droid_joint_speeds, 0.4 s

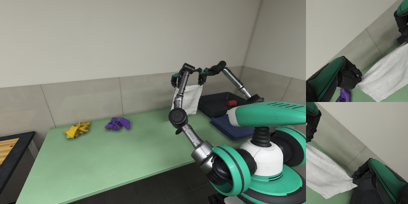R joints 124 18 -59 59 57 -89 30, 693 -102 395, 22 1 -98, 97 8 22, 0, tips 15 41 124, 22 52 126, 4 51 125, -12 47 122, -28 49 109. L joints 124 17 -60 58 57 -89 30, 693 103 398, 22 -1 -98, -97 7 -22, 0, tips 15 -40 124, 23 -53 126, 3 -51 125, -13 -47 121, -28 -49 109. Torso joints 143. Base. Camera -204 634 774, 84 -31 -45, -34 -94 1

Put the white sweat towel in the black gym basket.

[0.00, 0.00, 0.00, 0.00, 0.00, 0.00, 0.00, 1.00, 0.000, 0.000, 0.000, 0.000, 0.000, 0.000, 0.000, 0.000, 0.000, 0.000, 0.000, 0.000, 0.000, 0.000, 0.000, 0.00, 0.00, 0.00, 0.00, 0.00, 0.00, 0.00, 1.00, 0.000, 0.000, 0.000, 0.000, 0.000, 0.000, 0.000, 0.000, 0.000, 0.000, 0.000, 0.000, 0.000, 0.000, 0.000, 0.000, 0.031, -0.217, 0.007]
